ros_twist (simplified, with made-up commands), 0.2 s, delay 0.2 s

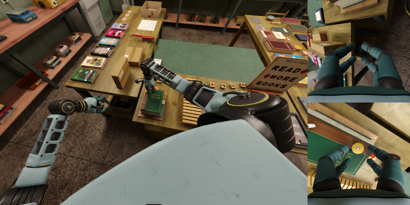R 532 -240 121, 0 0 -100, 97 -25 0, 42, tips 19 -29 131, 19 29 131, -19 29 131, -19 -29 131. L 525 74 188, 27 -54 -80, -63 52 -57, 11, tips 19 13 131, 19 -14 131, -19 -14 131, -19 14 131. Base. Head -30 60. Camera 112 -34 740, 43 -25 -87, -50 -87 0

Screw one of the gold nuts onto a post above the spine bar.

right_twist: {linear: {x: 0.032, y: 0.020, z: -0.002}, angular: {x: 0.04, y: -0.02, z: 2.05}}
right_gripper: {position: 0.042}
right_thumb: {thumb_x: 0.000, thumb_y: 0.000, thumb_z: 0.000}
right_index: {index_x: 0.000, index_y: 0.000, index_z: 0.000}
right_middle: {middle_x: 0.000, middle_y: 0.000, middle_z: 0.000}
right_ring: {ring_x: 0.000, ring_y: 0.000, ring_z: 0.000}
left_twist: {linear: {x: 0.000, y: 0.000, z: 0.000}, angular: {x: 0.00, y: 0.00, z: 0.00}}
left_gripper: {position: 0.011}
left_thumb: {thumb_x: 0.000, thumb_y: 0.000, thumb_z: 0.000}
left_index: {index_x: 0.000, index_y: 0.000, index_z: 0.000}
left_middle: {middle_x: 0.000, middle_y: 0.000, middle_z: 0.000}
left_ring: {ring_x: 0.000, ring_y: 0.000, ring_z: 0.000}
cmd_vel: {linear: {x: 0.000, y: 0.000}, angular: {z: 0.00}}
head: {pan: 0.00, tilt: 0.00}
